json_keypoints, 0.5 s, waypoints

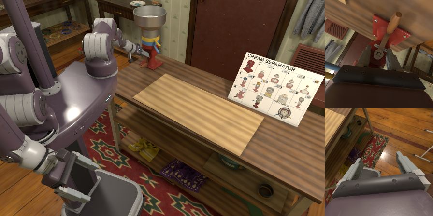R 266 -252 309, 64 24 -73, 35 -94 0, 94. L -45 809 113, 38 67 -63, -92 24 -30, 44. Base. Camera 591 -501 933, -26 69 -68, 93 36 1
{"right": {"points": [189.6, -281.2, 397.1, 246.3, -199.0, 309.5, 286.5, -305.6, 309.5]}, "left": {"points": [-91.2, 728.4, 189.3, -74.7, 816.6, 103.5, -15.6, 801.2, 122.9]}, "base": [0.0, 0.0, 0.000]}

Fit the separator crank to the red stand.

{"right": {"points": [189.5, -280.9, 397.3, 246.1, -198.7, 309.5, 286.4, -305.3, 309.6]}, "left": {"points": [-93.9, 713.1, 189.8, -77.3, 801.3, 104.0, -18.3, 785.9, 123.4]}, "base": [-0.1, 0.0, 0.000]}
